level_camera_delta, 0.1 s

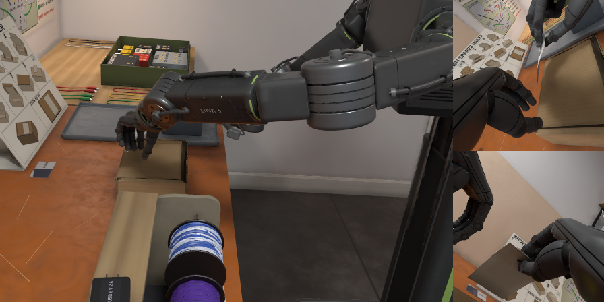R -110 396 1014, -85 53 -5, -53 -85 -3, 0, tips 12 34 104, 20 43 105, 4 44 105, -9 36 47, -18 35 43. L -133 430 906, -11 98 18, 54 21 -81, 17, tips 12 -24 105, 18 -54 105, 3 -54 105, -10 -55 102, -23 -57 92. Base. Camera 563, 4 42 91, 100 -9 0

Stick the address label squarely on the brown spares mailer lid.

R501500495500499500500t501506498i499496499m501497499r500499500l500500500 L498501501500499500500t500500500i500500500m500500500r500500500l500499500 B500500500
